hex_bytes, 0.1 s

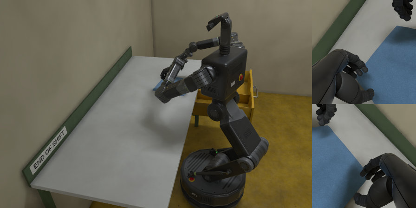R 140 1030 2052, -8 100 0, -99 -8 8, 38, tips 15 20 124, 21 73 125, 4 74 125, -13 74 122, -27 76 109. L 52 1031 1875, -6 100 6, 68 8 -73, 38, tips 15 -21 124, 21 -73 125, 4 -73 125, -13 -74 122, -28 -76 109. Base. Camera 1932, -3 56 83, 100 5 0

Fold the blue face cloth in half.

7A790680683580F83199C8008008008008008008008008008008008008008008007907158087CA80479F9A9800800800800800800800800800800800800800800800800800800
